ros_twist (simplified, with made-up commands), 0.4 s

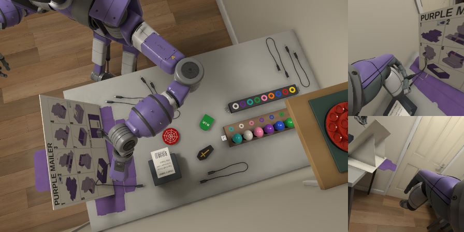R 349 -288 113, 21 26 -94, 87 38 30, 12, tips 15 28 124, 15 66 126, 6 44 75, -10 40 66. L 507 393 211, -8 -3 -100, -98 -17 9, 0, tips 18 -35 106, 20 -55 108, 6 -45 63, -10 -43 56. Base. Camera 463 578 1181, -22 -9 -97, -41 91 1

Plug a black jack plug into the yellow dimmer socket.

right_twist: {linear: {x: -0.067, y: -0.015, z: -0.001}, angular: {x: 0.08, y: -0.11, z: 0.19}}
right_gripper: {position: 0.012}
right_thumb: {thumb_x: 0.000, thumb_y: 0.000, thumb_z: 0.000}
right_index: {index_x: 0.000, index_y: 0.000, index_z: 0.000}
right_middle: {middle_x: 0.000, middle_y: 0.000, middle_z: 0.000}
right_ring: {ring_x: 0.000, ring_y: 0.000, ring_z: 0.000}
left_twist: {linear: {x: -0.084, y: -0.070, z: 0.128}, angular: {x: -0.05, y: 0.05, z: -0.58}}
left_gripper: {position: 0.000}
left_thumb: {thumb_x: 0.000, thumb_y: 0.000, thumb_z: 0.000}
left_index: {index_x: 0.000, index_y: 0.000, index_z: 0.000}
left_middle: {middle_x: 0.000, middle_y: 0.000, middle_z: 0.000}
left_ring: {ring_x: 0.000, ring_y: 0.000, ring_z: 0.000}
cmd_vel: {linear: {x: 0.000, y: 0.000}, angular: {z: 0.000}}
